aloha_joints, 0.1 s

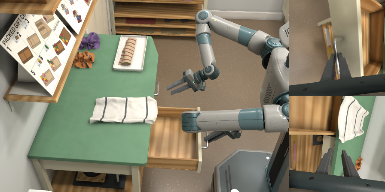R joints 95 40 -121 140 -163 88 24, 594 -183 856, 82 0 -57, 57 0 82, 31. L joints 78 -4 -136 143 28 -117 66, 380 49 715, 70 1 -71, 71 1 70, 12. Torso joints 606. Base. Camera 587 1282 2195, 8 -72 -69, -100 -9 -2
[1.359, -0.062, -2.382, 2.492, 0.487, -2.038, 1.160, 0.09, 1.656, 0.699, -2.110, 2.444, -2.845, 1.536, 0.413, 0.24, 0.606, 0.000, 0.000, 0.000]

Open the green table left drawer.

[1.366, -0.099, -2.403, 2.506, 0.509, -2.049, 1.212, 0.05, 1.656, 0.699, -2.111, 2.445, -2.846, 1.537, 0.413, 0.24, 0.607, 0.000, 0.000, 0.000]
